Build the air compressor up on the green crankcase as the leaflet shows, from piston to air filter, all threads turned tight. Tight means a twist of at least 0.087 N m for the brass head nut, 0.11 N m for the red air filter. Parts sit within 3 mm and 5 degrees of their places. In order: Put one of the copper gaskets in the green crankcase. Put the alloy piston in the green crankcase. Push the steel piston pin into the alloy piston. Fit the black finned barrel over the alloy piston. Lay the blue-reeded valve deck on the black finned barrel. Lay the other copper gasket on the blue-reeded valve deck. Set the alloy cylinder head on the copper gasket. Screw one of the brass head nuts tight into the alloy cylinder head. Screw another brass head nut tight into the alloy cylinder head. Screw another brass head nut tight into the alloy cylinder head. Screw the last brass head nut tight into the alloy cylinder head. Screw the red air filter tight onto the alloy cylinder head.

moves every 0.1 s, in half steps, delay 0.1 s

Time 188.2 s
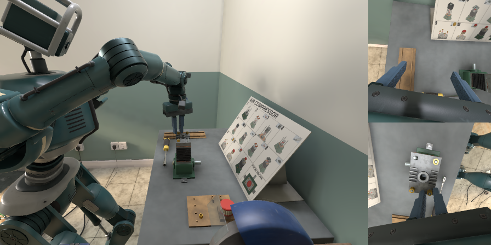C522 R492582425500600500414500449017e465508358 L503573476550586493486500401099e417540526

R500500500500382500500
R500500500500380500500
R500500500500382500500
R500500500502382501500
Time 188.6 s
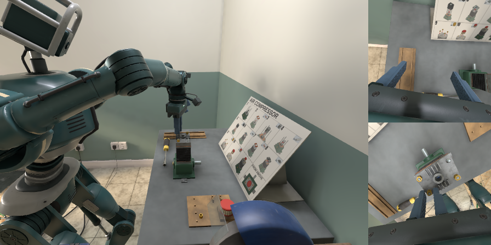C522 R492582425500600500483500402017e468513355 L503573476550586493486500401099e417540526

R500500500502382501500
R500500500500382500500
R499500502501382498500
R500502500501380498500
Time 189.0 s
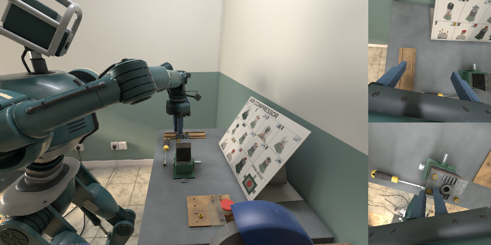C522 R492582425500600500564500423017e470518354 L503573476550586493486500401099e417540526

R500502500500380500500
R500500500500382500500e503512497
R500500500502384501500
R500500500500382500500
